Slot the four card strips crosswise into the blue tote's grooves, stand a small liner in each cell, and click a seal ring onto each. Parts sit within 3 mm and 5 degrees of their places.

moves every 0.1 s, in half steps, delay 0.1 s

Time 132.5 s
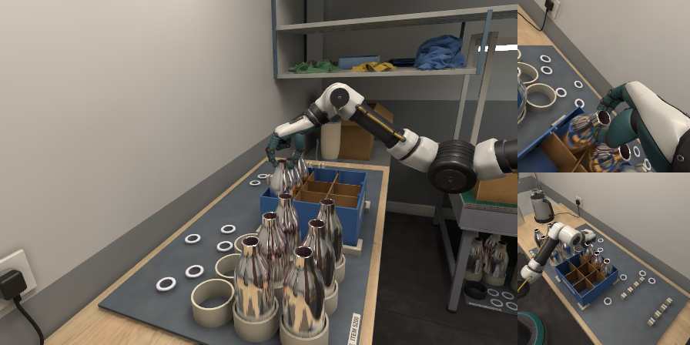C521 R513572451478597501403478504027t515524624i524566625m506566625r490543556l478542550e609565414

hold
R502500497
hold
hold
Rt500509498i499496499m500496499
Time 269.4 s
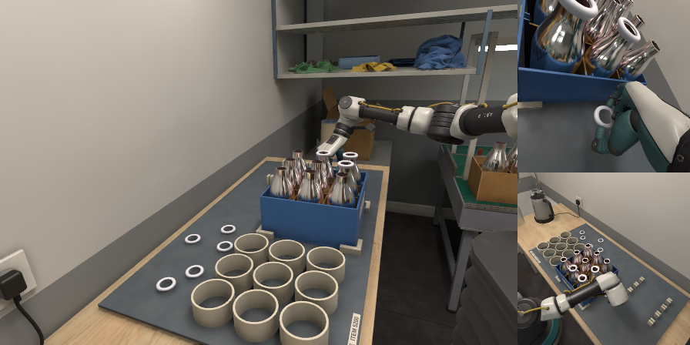C521 R559599504500600501414500449021t517522606i517572607m506543570r490541562l479540556e627550456

R500380486499486502500m500500501r500500501
R498390480499478502500
R497402467500470500500m500500501
R489420446498464499500r500500501l500500501
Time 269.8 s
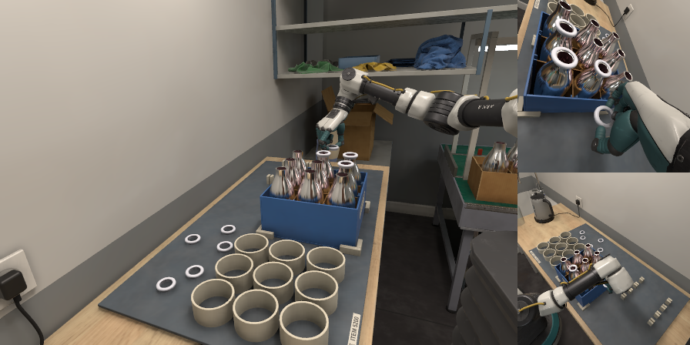C521 R558577502499600500420499439021t517522606i517572607m506543571r490541563l478539557e626543458

R483436423498460499500
R478454403500462500500
R477466391500464500500
R480474383500464500500l501500500
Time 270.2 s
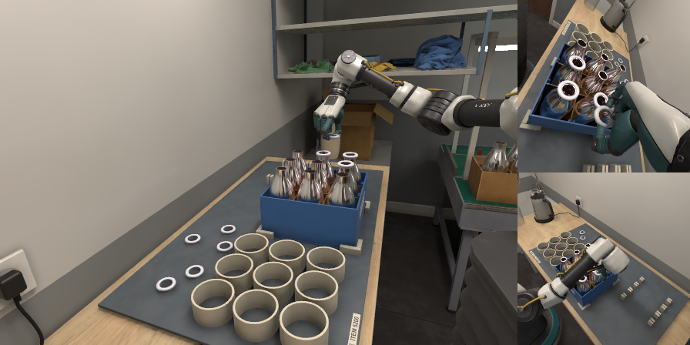C521 R555566488499600500438500421021t517522606i517572607m506543572r490541564l478539558e622543458

R481480381498466499500
R481484381498468499500
R484486381497468501500
R488488381497468501500
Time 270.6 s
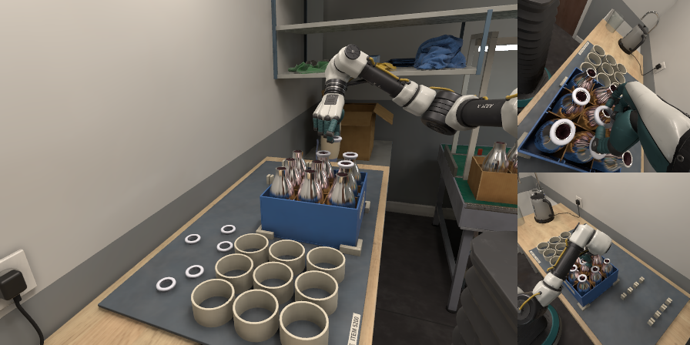C521 R551562465500600501458501409021t517522606i517572607m506543572r490541564l479539558e625543458

R494490380499468502500
R495496381500470500500m500500501
R497504389500472500500
R499516416498478499500
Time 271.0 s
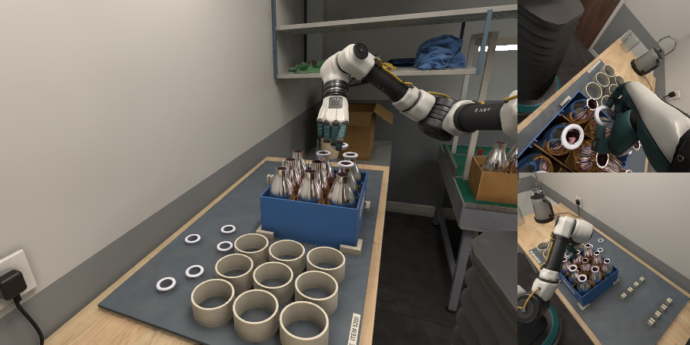C521 R550562443499600501478501403021t517522606i517572607m506543572r490541564l479539558e622547457

R500522448497486501500
R501518477
hold
R500498496500500500500
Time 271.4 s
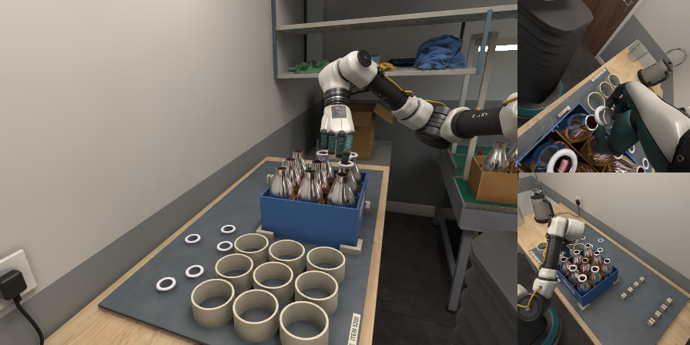C521 R550565434499600500486500401021t517522606i517572607m506543573r490541564l479539558e620552456

hold
hold
hold
hold
hold
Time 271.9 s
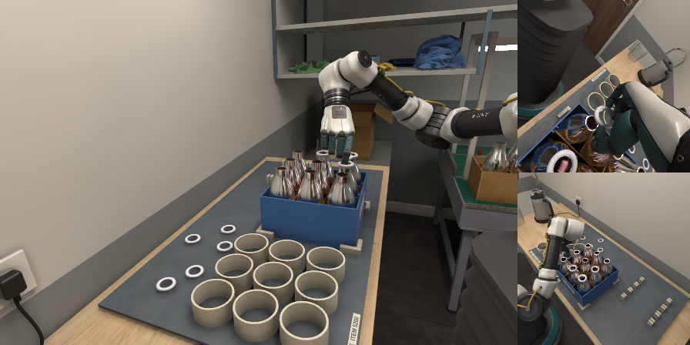C521 R550565433499600500486500401021t517522606i517572607m506543573r490541564l479539558e620552456

R498498499
hold
R498498499
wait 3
R502512497
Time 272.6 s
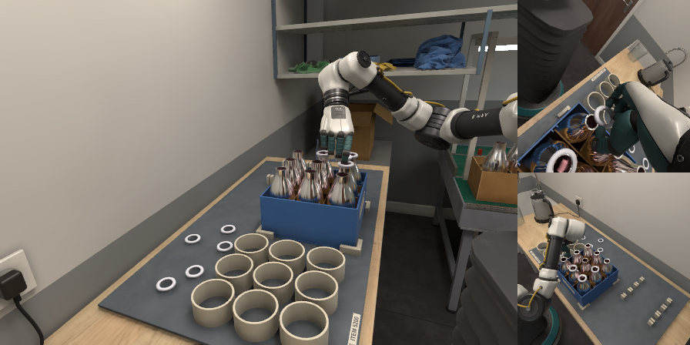C521 R549566434499600500486500401021t517522606i517572607m506543573r490541564l479539558e620553455

R502528497
R501542498
R501542498
R501536498501500498500
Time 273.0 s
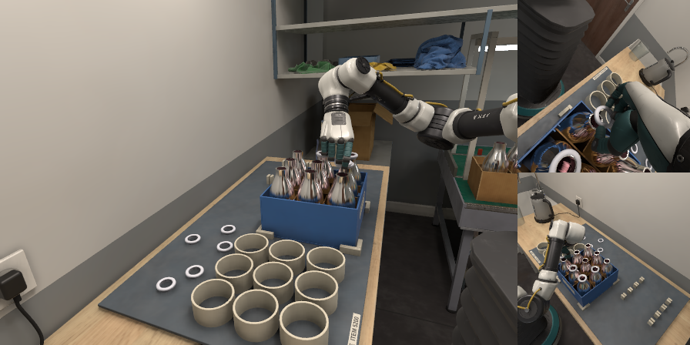C521 R550570434499600500486500401021t517522606i517572607m506543573r490541564l479539558e622553455

R499524497
R499512497
hold
hold
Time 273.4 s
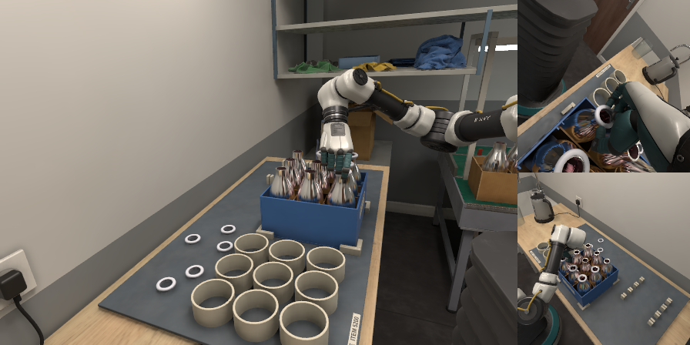C521 R550576434500600500486500401020t517522606i517572607m506543573r490541564l479539558e623555455

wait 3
Rt500498500i500502500
Rt498496500i500504500
Rt500496500
Rt500497500
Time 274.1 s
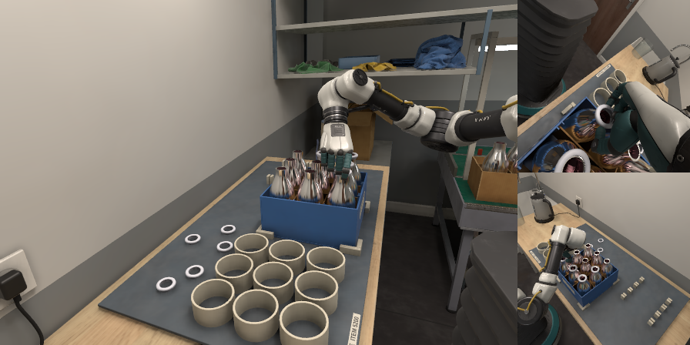C521 R550576434500600500486500401023t516520606i517574607m506543573r490541564l479539558e623555455

Rm500500501r500500501l500500501
Rr500500502
Rm500500501l500500501
hold
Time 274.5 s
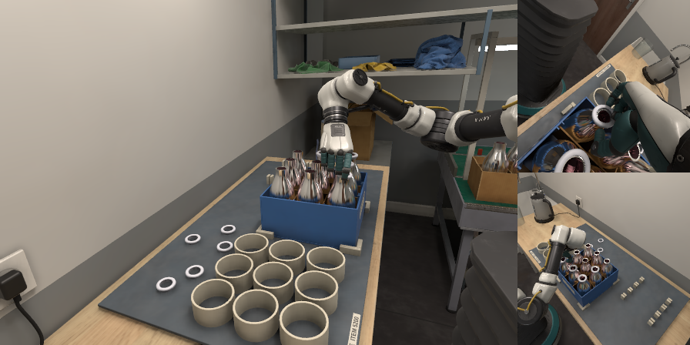C521 R550576434500600500486500401027t516518606i517576607m506543573r490541565l479539559e623555455

hold
hold
hold
Rm500500501
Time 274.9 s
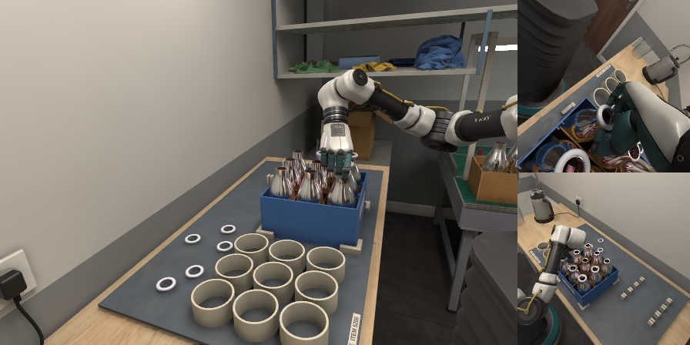C521 R550576434500600500486500401027t516517606i517576607m506543574r490541566l479539559e623555455

hold
hold
R498498499
R496498500
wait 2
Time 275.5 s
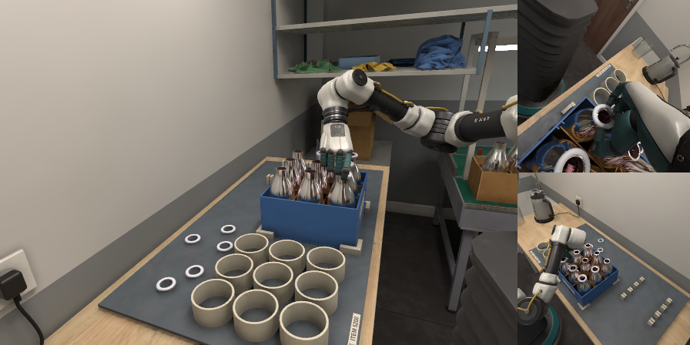C521 R550577434500600500486500401027t516517606i517576607m506543575r490541566l479539559e623555455

hold
hold
R500490496t499498501i499502501
R503484495
R503480495
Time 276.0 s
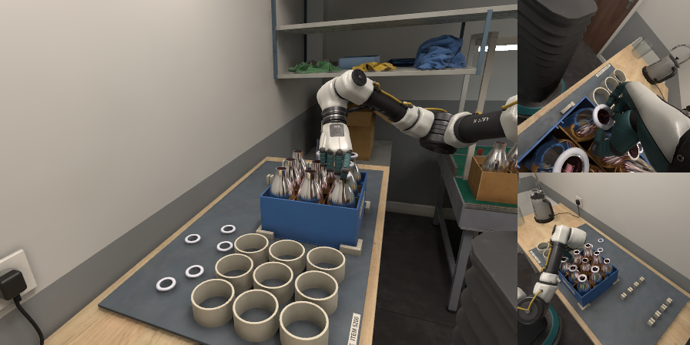C521 R549576434500600500486500401028t516517607i516577607m506543575r490541566l479539559e622556455

R503480495i500501500
hold
hold
R499496497
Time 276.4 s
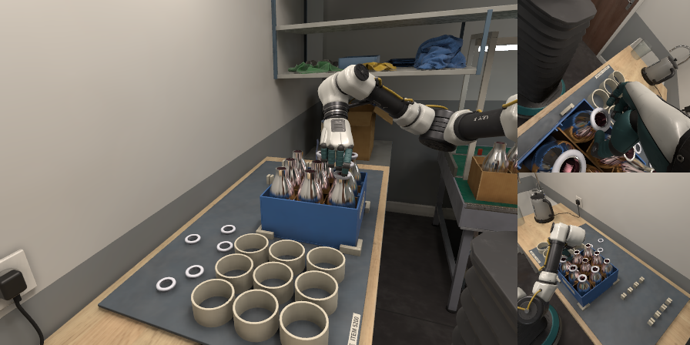C521 R550573434500600500486500401030t515516607i516578608m506543575r490541566l479539559e622554455

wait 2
Rt502511499i502488500
R499498497
Ri500493500
Rt500501500
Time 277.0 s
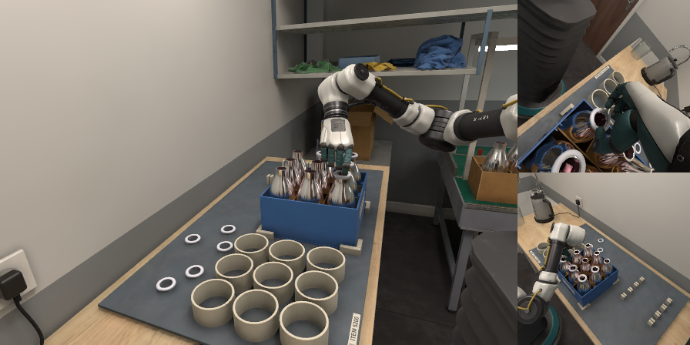C521 R550573434500600500486500401018t517523607i517569608m506543575r490541566l479539559e622554455

R501498498t499497500i500498499m500500498r500500499l500500499
Ri500498500m500501500r500499500l500500501
R501500498t500503500
Rt500501500i500499500m500500501l501500500
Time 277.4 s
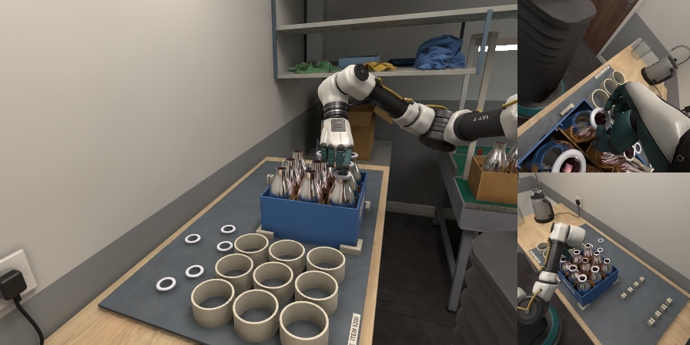C521 R550573434500600500486500401017t516523607i517567607m506543573r490540565l478539559e622554455

Rt501504499i501496499m500500498r500500499l501500498
R499500497t500500499i500499499m500499500r500501500l501500500
R499506497t500503499i500497499m500500499r500501499l500500499
R499512497t500501501i499502501m500500501r500500501l500500501
